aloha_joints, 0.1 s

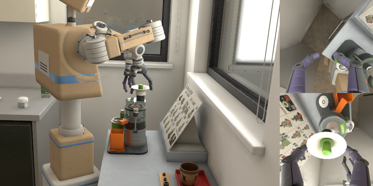R joints 105 -1 -101 94 -67 -4 57, 412 13 1108, 28 21 -94, -62 78 -1, 104, tips 0 -61 147, 0 60 147. L joints 100 20 -126 66 -62 21 -121, 486 280 1013, 0 0 -100, 17 -99 0, 36, tips 0 26 146, 0 -26 147. Torso joints 648. Base. Camera -472 -1448 1525, 50 83 -26, 86 -51 4
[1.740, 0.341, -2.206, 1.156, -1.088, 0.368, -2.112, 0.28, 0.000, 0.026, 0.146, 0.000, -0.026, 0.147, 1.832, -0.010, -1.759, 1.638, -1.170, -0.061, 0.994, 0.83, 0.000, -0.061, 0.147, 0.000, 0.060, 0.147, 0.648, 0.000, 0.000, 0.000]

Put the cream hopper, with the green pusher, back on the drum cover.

[1.740, 0.341, -2.206, 1.156, -1.088, 0.368, -2.112, 0.28, 0.000, 0.027, 0.146, 0.000, -0.025, 0.147, 1.825, -0.009, -1.764, 1.639, -1.165, -0.069, 0.992, 0.71, 0.000, -0.054, 0.148, 0.000, 0.050, 0.149, 0.648, 0.000, 0.000, 0.000]
